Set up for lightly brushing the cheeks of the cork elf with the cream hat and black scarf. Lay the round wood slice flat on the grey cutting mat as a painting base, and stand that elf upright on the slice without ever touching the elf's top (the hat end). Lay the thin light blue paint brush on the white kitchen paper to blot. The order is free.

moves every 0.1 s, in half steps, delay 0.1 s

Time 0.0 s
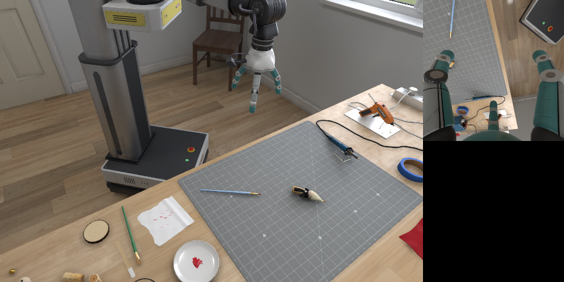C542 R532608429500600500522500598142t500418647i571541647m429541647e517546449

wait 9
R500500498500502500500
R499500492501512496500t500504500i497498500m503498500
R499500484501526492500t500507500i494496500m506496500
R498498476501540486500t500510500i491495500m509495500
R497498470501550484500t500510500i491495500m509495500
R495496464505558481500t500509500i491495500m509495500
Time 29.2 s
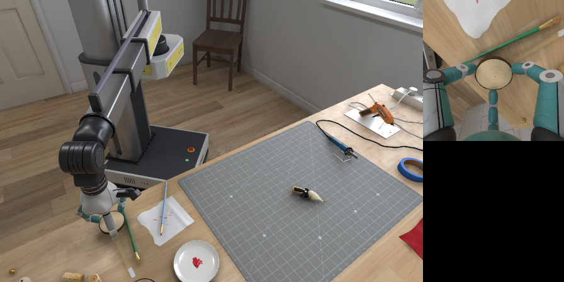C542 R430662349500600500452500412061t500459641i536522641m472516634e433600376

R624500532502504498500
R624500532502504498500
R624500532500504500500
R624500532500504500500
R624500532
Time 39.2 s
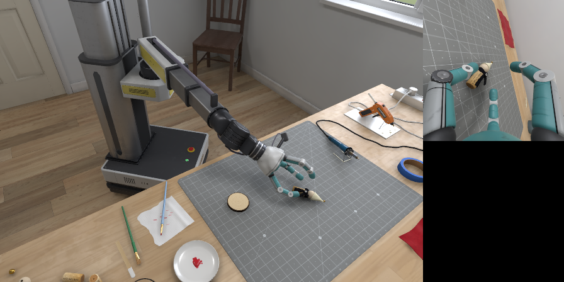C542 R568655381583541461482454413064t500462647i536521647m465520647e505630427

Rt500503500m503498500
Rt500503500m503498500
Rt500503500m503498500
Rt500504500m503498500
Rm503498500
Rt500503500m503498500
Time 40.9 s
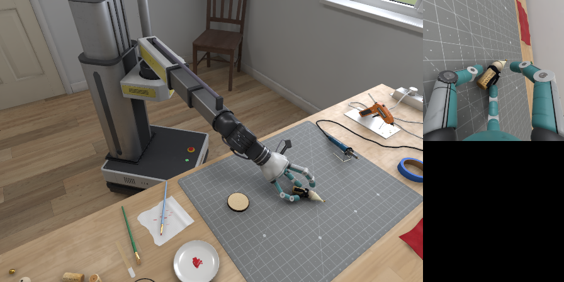C542 R569663381577554468492458409052t500470647i536521647m474515647e509630423

Rt500504501m503499501
Rt500506500m504498500
Rt500507499m504497499
Rt500506499m505497499
Rm505497499
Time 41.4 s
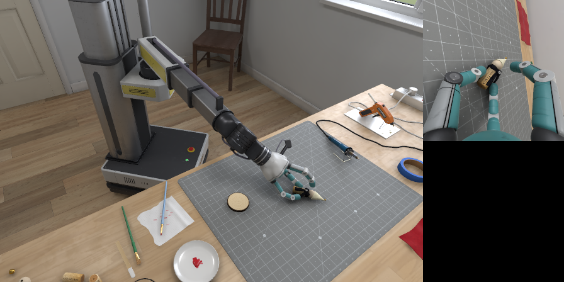C542 R569663381577554468492458409044t500477647i536521647m478513648e509630423

Rm504498499
hold
Rt500501500m504497499
Rt500502499
Rt500503499
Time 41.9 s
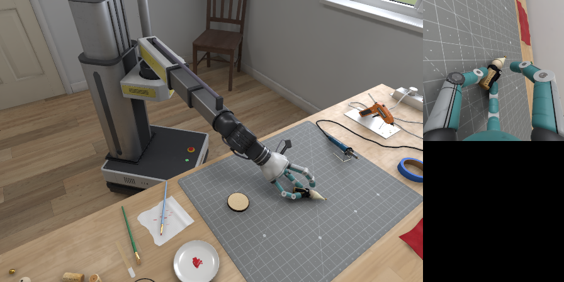C542 R569663381577554468492458409039t500480647i536521647m482511647e509630423

Rt500504498m504497499
hold
Rm504496498
R498492500497500496500
R498478500496500489500
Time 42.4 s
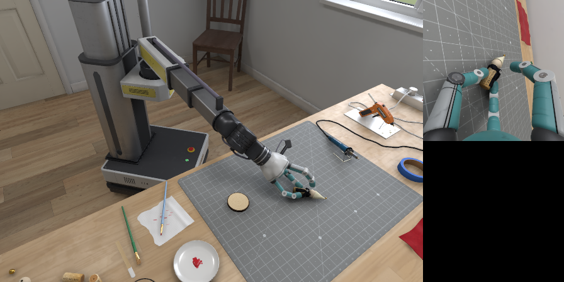C542 R569663381577554468492458409037t500481646i536521647m484510647e509630423

R496466503493500483500
R496458501492500479500
R496464501493500483500
hold
hold
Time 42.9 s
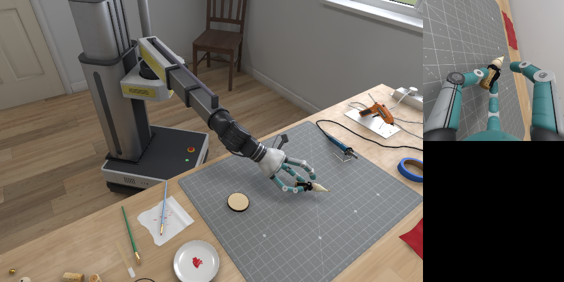C542 R569656381584542465486455412037t500481646i536521647m484510647e505630425

R500498500500500498500
hold
hold
R501502504500522500500
R501502506500542502500
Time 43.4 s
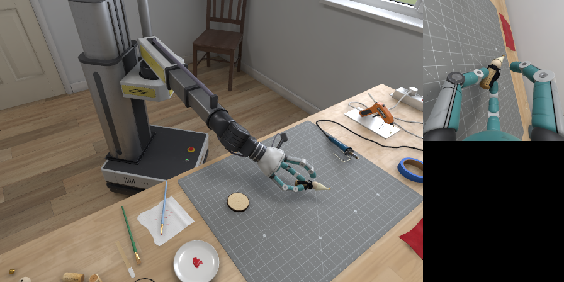C542 R569655381584541465485455412036t500482646i536521647m484509647e505630425

R502500510500548500500
R501500506500544500500
R503500506500542500500
R503500506500540500500
R503500504500540500500
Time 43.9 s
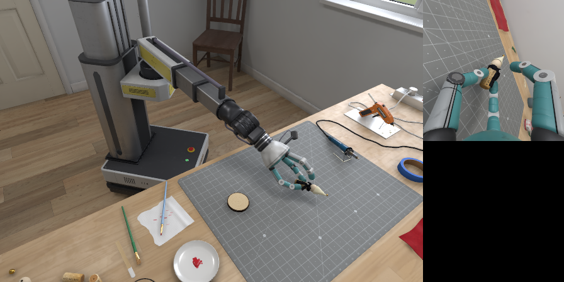C542 R568655382567541438456455423036t500482646i536521647m484509647e513630441

R501500504500538500500
R501500504500538500500
R501500504500542500500
R503500504500550500500
R505500503500554500500
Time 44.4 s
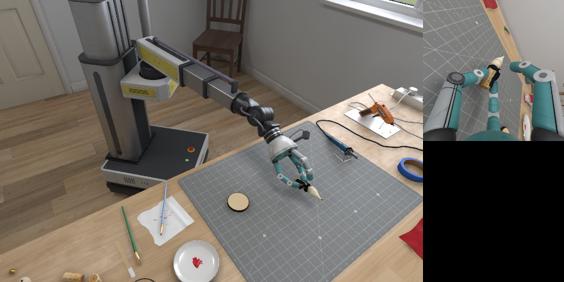C542 R568655382543541420433455441036t500482646i536521647m484509647e526630451

R504500501500562500500
R504500501500570500500
R504498501500576500500
R504500501500576502500
R504500501500576502500
